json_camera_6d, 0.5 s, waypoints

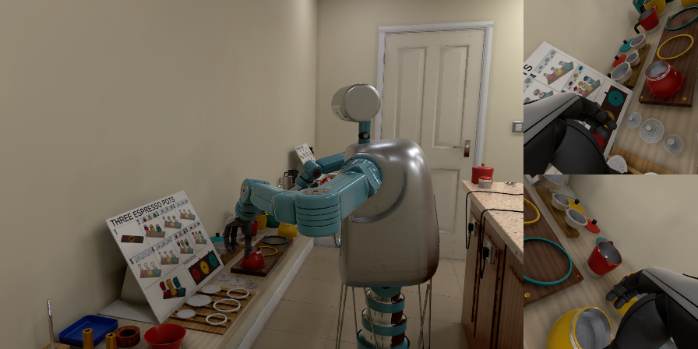R 113 174 1843, -1 99 15, -100 0 -3, 77, tips 15 1 125, 24 93 125, 6 92 126. L -67 225 1260, 0 99 16, 61 12 -79, 62, tips 15 -9 124, 24 -85 125, 6 -85 125. Base. Camera 551, 0 -99 -16
{"right": {"position": [0.113, 0.174, 1.843], "rotation": [0.028, 0.155, -0.988, -1.000, -0.003, -0.029], "gripper": 0.077, "thumb": [0.015, 0.001, 0.125], "index": [0.024, 0.093, 0.125], "middle": [0.006, 0.092, 0.126]}, "left": {"position": [-0.067, 0.225, 1.260], "rotation": [0.795, -0.095, 0.599, 0.606, 0.123, -0.786], "gripper": 0.062, "thumb": [0.015, -0.009, 0.124], "index": [0.024, -0.085, 0.125], "middle": [0.006, -0.085, 0.125]}, "base": [0.000, 0.000, 0.000]}

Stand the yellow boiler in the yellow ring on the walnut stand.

{"right": {"position": [0.113, 0.187, 1.844], "rotation": [0.035, 0.153, -0.988, -0.999, 0.006, -0.035], "gripper": 0.077, "thumb": [0.015, 0.000, 0.125], "index": [0.024, 0.093, 0.125], "middle": [0.006, 0.093, 0.126]}, "left": {"position": [-0.067, 0.224, 1.259], "rotation": [0.796, -0.095, 0.598, 0.606, 0.123, -0.786], "gripper": 0.062, "thumb": [0.015, -0.008, 0.124], "index": [0.024, -0.086, 0.125], "middle": [0.006, -0.085, 0.125]}, "base": [0.000, 0.000, 0.000]}
